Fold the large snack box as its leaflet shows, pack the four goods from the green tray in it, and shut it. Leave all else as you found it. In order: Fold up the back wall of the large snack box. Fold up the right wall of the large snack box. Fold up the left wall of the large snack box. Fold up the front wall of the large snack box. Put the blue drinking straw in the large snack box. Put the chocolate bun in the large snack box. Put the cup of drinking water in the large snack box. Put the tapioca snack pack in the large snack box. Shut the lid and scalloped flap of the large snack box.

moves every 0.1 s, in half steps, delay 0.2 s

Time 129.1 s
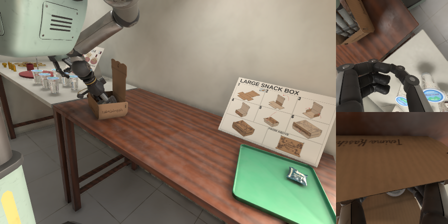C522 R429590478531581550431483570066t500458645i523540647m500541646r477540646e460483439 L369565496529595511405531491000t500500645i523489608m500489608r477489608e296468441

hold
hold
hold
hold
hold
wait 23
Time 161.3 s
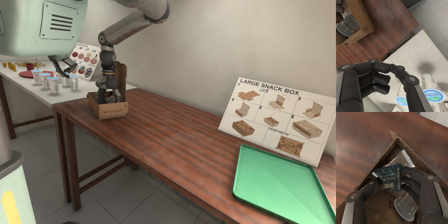C522 R439588461506599492402508518046t500467645i523532647m500531647r477531647e489477438 L369565496529595511405531491000t500500645i523489608m500489608r477489608e296468441

hold
Ri500501500
hold
hold
R498474502 L529486494497498495500
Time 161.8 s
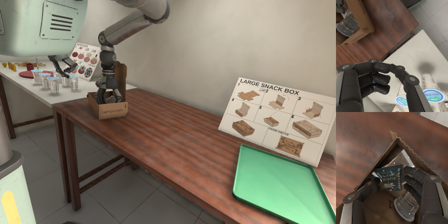C522 R439588461506599492402508518054t500464645i523535647m500535647r477535647e489477438 L369565496529595511405531491000t500500645i523489608m500489608r477489608e296468441

R495448507e496464499 L560474491493498491500
R492430511e494452501 L583462487488502488500
R494426509 L592454484484506487500
R501442494509506506500 L594446484480508487500
R510468477518516513500 L592442484480510489500
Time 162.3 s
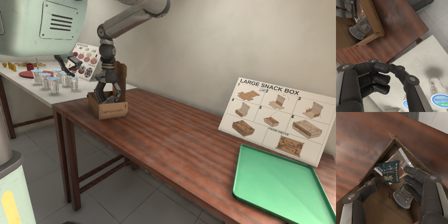C522 R437577463506599492402507518054t500464645i523535647m500535647r477535647e489468438 L382560494536593504408536489000t500500645i523489608m500489608r477489608e302467446

R518484462524518518500 L590440480481512491500
R523488455525516520500 L591436478483512491500e564474532
R522494453525516522500 L588436479485512494500
R520500452523514524500e593518452 L586438479486512496500
R517504456520512525500e587526447 L588440479488512496500
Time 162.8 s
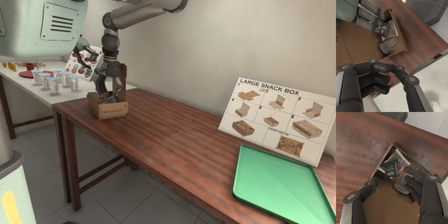C522 R440570456493599511405490530054t500464645i523535647m500535647r477535647e512468430 L406544489544589484410543491000t500500645i523489608m500489608r477489608e318461455

R517510458518512527500e591538439 L590444480490514498500
R516512462518512529500e587548425 L592448480493514503500
R513512468516512529500 L598452479499512506500
R511514469513514530500 L603468478503510509500
R506514475513516530500 L604482482506510513500
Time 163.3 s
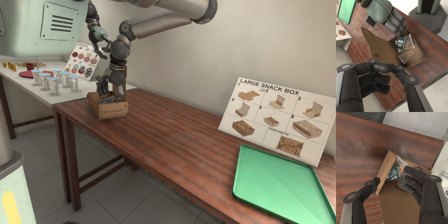C522 R444572446471591530415461536054t500464645i523535647m500535647r477535647e534478413 L431529483541587471409542498000t500500645i523489608m500489608r477489608e341453461

R505512483512518528500 L599510485510508516500
R502512486510520528500 L591536486512506516500
R498510488510522528500 L570552483508506513500
R497508491508524526500 L544550481505506509500
R495506493509526522500 L521532485
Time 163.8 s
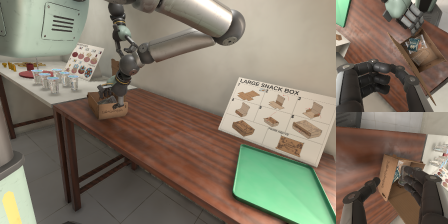C522 R445576441455577545436437544054t500464645i523535647m500535647r477535647e548492390 L458531478527593474405530508000t500500645i523489608m500489608r477489608e374451460

R494504497507528519500 L501510494502500500500
R494504497505526517500e497534479
R498502500504524513500 L496496499500500500500
R500500498503514507500
hold
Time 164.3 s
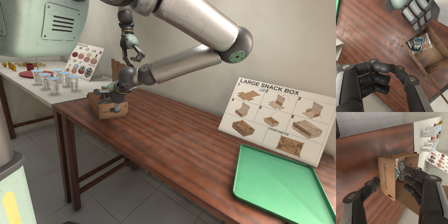C522 R445577440455566560460425552054t500464645i523535647m500535647r477535647e548502381 L462537476524594475404527510000t500500645i523489608m500489608r477489608e378453459

hold
hold
hold
hold
R494498499 L496500497
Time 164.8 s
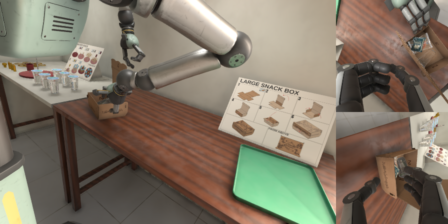C522 R445577440456564563463424553054t500464645i523535647m500535647r477535647e548502381 L462537476523594475404527510000t500500645i523489608m500489608r477489608e378453459

L494500499
hold
R496500497
L496498497
hold
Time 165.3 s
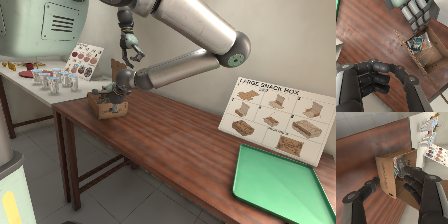C522 R445577440456564563463424553054t500464645i523535647m500535647r477535647e548503381 L462537477523594475404527510000t500500645i523489608m500489608r477489608e378453459

hold
hold
hold
hold
hold
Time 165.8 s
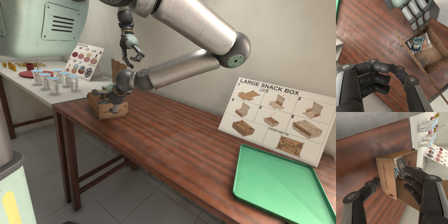C522 R444577440456564563463424553054t500464645i523535647m500535647r477535647e548503381 L461537477523594475404527510000t500500645i523489608m500489608r477489608e378453459

hold
hold
hold
hold
hold
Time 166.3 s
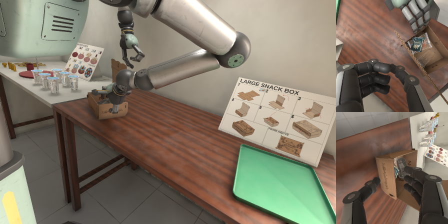C522 R444577440456564563463424553054t500464645i523535647m500535647r477535647e548503381 L461537477523594475404527510000t500500645i523489608m500489608r477489608e378453459

hold
hold
hold
hold
hold
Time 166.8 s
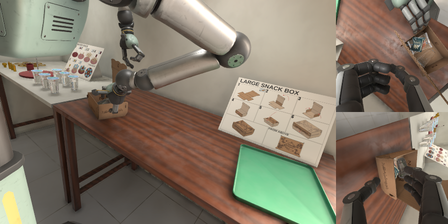C522 R444577440456564563463424553054t500464645i523535647m500535647r477535647e548503381 L461537477523594475404527510000t500500645i523489608m500489608r477489608e378453459

hold
hold
hold
hold
hold
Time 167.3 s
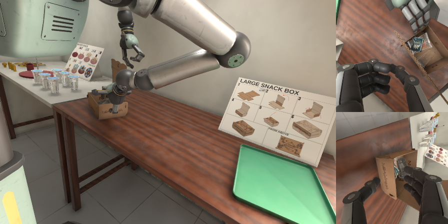C522 R444577440456564563463424553054t500464645i523535647m500535647r477535647e548503381 L461537477523594475404527510000t500500645i523489608m500489608r477489608e378453459

hold
hold
hold
hold
hold
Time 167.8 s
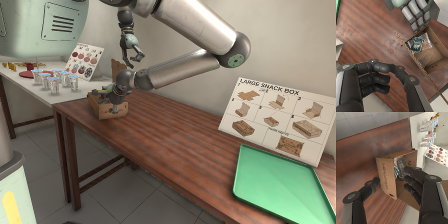C522 R444577440456564563463424553054t500464645i523535647m500535647r477535647e548503381 L461537477523594475404527510000t500500645i523489608m500489608r477489608e378453459

hold
hold
hold
hold
hold
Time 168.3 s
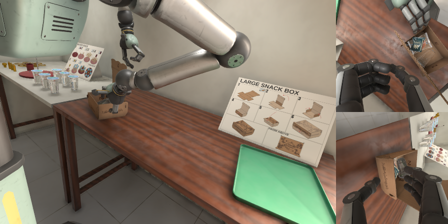C522 R444577440456564563463424553054t500464645i523535647m500535647r477535647e548503381 L461537477523594475404527510000t500500645i523489608m500489608r477489608e378453459

hold
hold
hold
hold
hold
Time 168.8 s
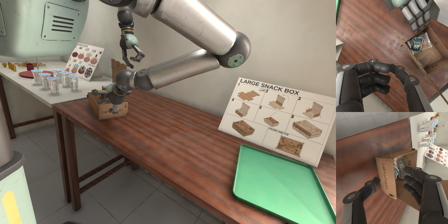C522 R444577440456564563463424553054t500464645i523535647m500535647r477535647e548503381 L461537477523594475404527510000t500500645i523489608m500489608r477489608e378453459

hold
hold
hold
hold
hold
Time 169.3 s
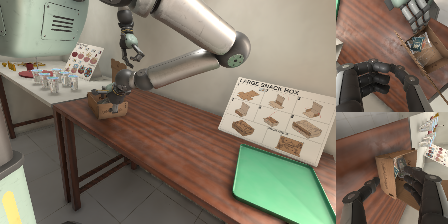C522 R444577440456564563463424553054t500464645i523535647m500535647r477535647e548503381 L461537477523594475404527510000t500500645i523489608m500489608r477489608e378453459

hold
hold
hold
hold
hold
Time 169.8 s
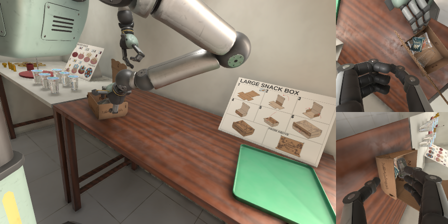C522 R444577440456564563463424553054t500464645i523535647m500535647r477535647e548503381 L461537477523594475404527510000t500500645i523489608m500489608r477489608e378453459

hold
hold
hold
hold
hold
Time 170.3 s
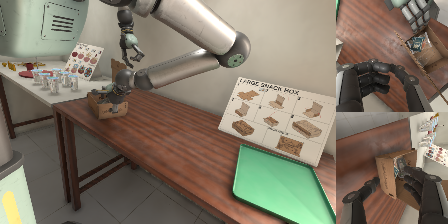C522 R444577440456564563463424553054t500464645i523535647m500535647r477535647e548503381 L461537477523594475404527510000t500500645i523489608m500489608r477489608e378453459

hold
R492520497
R488540496 L495498495
R490540498 L483494481
R494530499 L469490465
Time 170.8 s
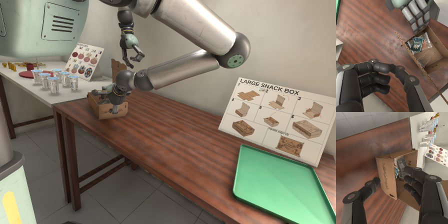C522 R444580440456565562463424553054t500464645i523535647m500535647r477535647e546506382 L461537477523594475404527510000t500500645i523489608m500489608r477489608e378453459

R496514497 L460490461e450494508
L455494465e450494506
R498500498 L449500462e442500507
L444506459e438506506
L434516453503506496500e424508504
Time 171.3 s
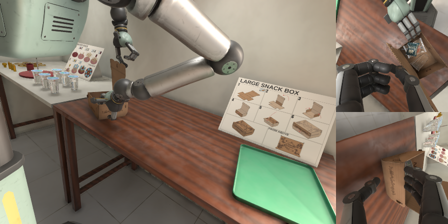C522 R443586440456564563463423553055t500464645i523535647m500536647r477536647e545509382 L453536469524594475404527510000t500500645i523489608m500489608r477489608e363452462

L427524448505512493500e413516502
L424536445508516489500e407526500
L427544448508518489500e413530497
L436550454508516489500t500499500e428532493
Rm500499499 L451548464507514491500
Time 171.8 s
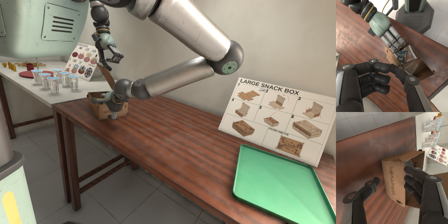C522 R443586440456564563463423553055t500464645i523536647m500536647r477536647e545508382 L435543456527594478407532520000t500500645i523489608m500489608r477489608e340457462

L473530480
Ri500500499
L500500498500500500500t500501500
L500498498
Rm500500501
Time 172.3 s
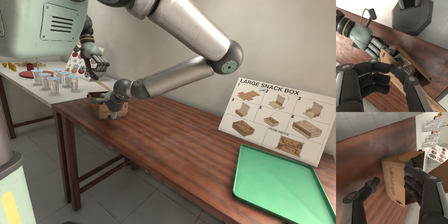C522 R443586440456564563463423553054t500464645i523536646m500535646r477536647e545509382 L426551450530593480411535529000t500499645i523489608m500489608r477489608e333461461

Rr500499500
Ri500500501
hold
Lt500501500
hold
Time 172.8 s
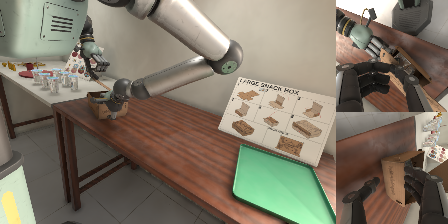C522 R443586440456564563463423553055t500464645i523536646m500536647r477536647e545509382 L427551450530593480411535529000t500500645i523489608m500489608r477489608e333461461

hold
hold
hold
hold
hold
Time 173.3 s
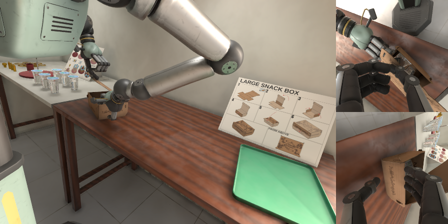C522 R443586440456564563463423553055t500464645i523536647m500536647r477536647e545509382 L427551450530593480411535529000t500500645i523489608m500489608r477489608e333461461

Lt500501501
hold
Rm500499499
hold
hold
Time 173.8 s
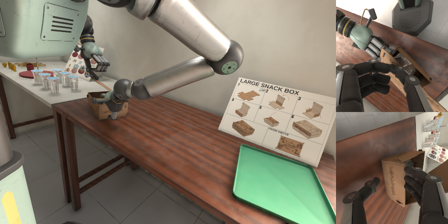C522 R443586440456564563463423553055t500464645i523536647m500536647r477536647e545509382 L427551450530593480411535529000t500500645i523489608m500489608r477489608e333461461

Rr500498500
hold
R503490494
R508472485e514478490
R520462475m500500501r500500501e522468475 L489512492502504498500
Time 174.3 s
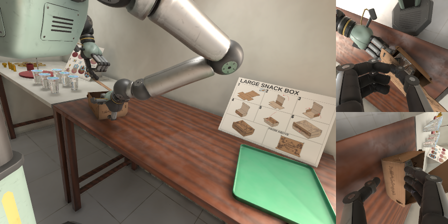C522 R443585440456564563463424553054t500464645i523536647m500535646r477535647e545508382 L427551450530593480411535529000t500500645i523489608m500489608r477489608e333461461

R532464465r500501500 L475538482505508495500
R537470471 L467560477507512491500
R533478495 L467570477510514489500
R521486523 L471572479509514491500
R503494547 L478566484509512493500e485536496
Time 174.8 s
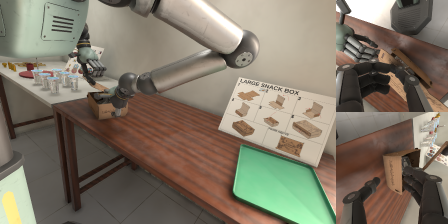C522 R451577434456564563463424553054t500464645i523536647m500535647r477535647e552499372 L422560447533593481415538536000t500500645i523489608m500489608r477489608e327469459

R487504559 L487554492507510493500t500500499
R477516559 L492538497505508495500
R474526547e475516559 L496526497505506497500
R482532527 L500518498505504497500
R490532511 L501514496505506497500
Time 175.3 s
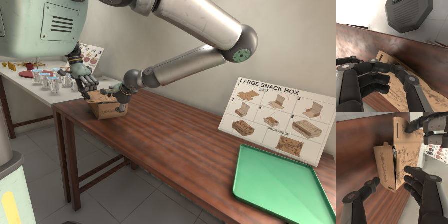C522 R449579447456564563463423553054t500464645i523536647m500535647r477535647e548500383 L418575445537592484421540547000t500500644i523489608m500489608r477489608e324477458

R496528501 L499512496505508495500t500500501
R498518498 L497514495507510493500
R498508498 L497520495509512491500
L497526495511516492500t500501501
L500530498511516492500t500503502
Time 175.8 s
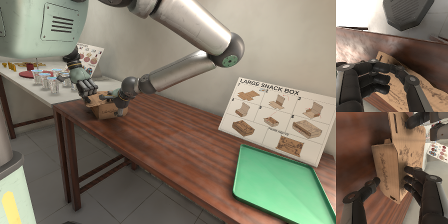C522 R447585450456564563464423553055t500464645i523536647m500536647r477536647e546504386 L418579445540591486427541555000t500498644i523489608m500489608r477489608e322480457

L504530501511514492500t500506504
Ri500499499m500499499 L508526503511512494500
Rr500498500 L509518506509510495500t500508505
L511510508507508497500t500509505
Ri500498500m500498500 L513502510505504497500t500509505
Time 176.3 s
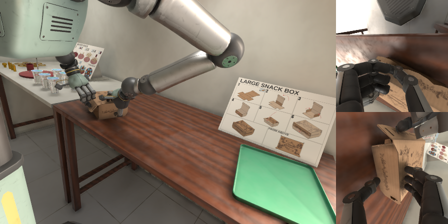C522 R447585450456564563464423553055t500464645i523536647m500536647r477537647e545504386 L419585445545589490438539568000t500496643i523489608m500489608r477489608e321484456

L513500510t500509504
L511500510t500508503
Rr500497500 L509500507e513496506
Ri500498500m500497500 L509498507e513494506
L507498507
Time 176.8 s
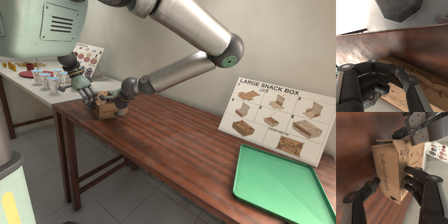C522 R447585450456564563464423553055t500464645i523536646m500536646r477536647e545504386 L421586447546588490441539570000t500502646i523489608m500489608r477489608e323485457

L507498507t500502501
Ri500498500r500497500 L509498507
Lt500501500
Lt500501500
Ri500498500r500496500 L500498500t500499500
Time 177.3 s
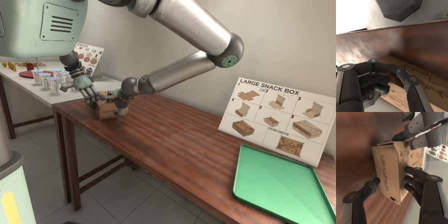C522 R447585450456564563464423553055t500464645i523536646m500536646r477536647e545504386 L423586448546588490441539570000t500503647i523489608m500489608r477489608e324484458

L493496495t500499500
L484496487t500498499
Ri500497500m500497501 L476498482t500497499
L478498484
Lt500498499
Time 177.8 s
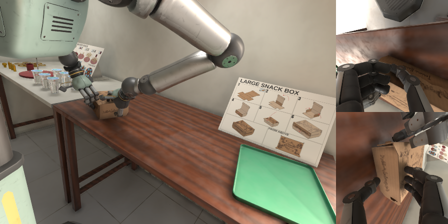C522 R448585451456564563464423553055t500464645i523536646m500536646r477536647e545504386 L421586446546588491440539570000t500502646i523489608m500489608r477489608e321484457

Rr500496500
L500500498
hold
hold
Ri500498500m500497499
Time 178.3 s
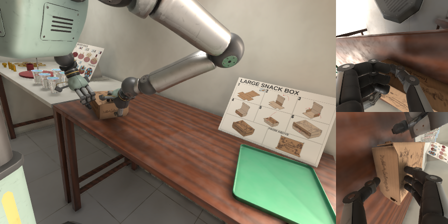C522 R447585451456564563464423553054t500464645i523535647m500535647r477536647e546504386 L419586445546588491440539570000t500500645i523489608m500489608r477489608e320485456

hold
hold
hold
hold
Ri500499500
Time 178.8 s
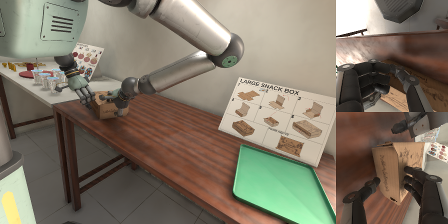C522 R447585451456564563464423553054t500464645i523535647m500535647r477536647e545504386 L419586445546588491440539570000t500500645i523489608m500489608r477489608e320485456

hold
Rm500498499r500496499
Rm500498499
Rm500498500
hold
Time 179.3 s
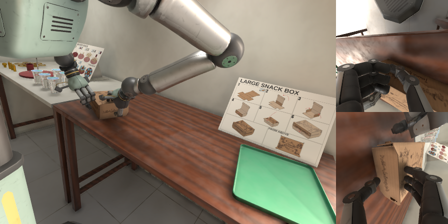C522 R447585451456564563464423553054t500464645i523535647m500535646r477536647e545504386 L419586445546588491440539570000t500500645i523489608m500489608r477489608e320484456

hold
hold
Rr500496500
hold
hold
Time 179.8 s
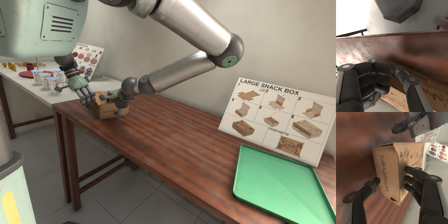C522 R447585451456564563464423553054t500464645i523535647m500536646r477536646e545504386 L419586445546588491440539570000t500500645i523489608m500489608r477489608e320484456

hold
hold
hold
hold
hold
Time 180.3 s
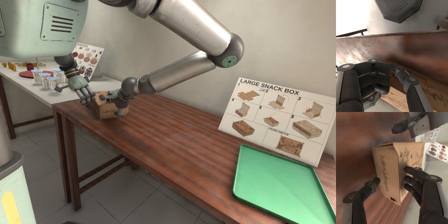C522 R447585451456564563464423553054t500464645i523535647m500536646r477536647e545504386 L419586445546588491440539570000t500500645i523489608m500489608r477489608e320484456

hold
hold
hold
hold
hold
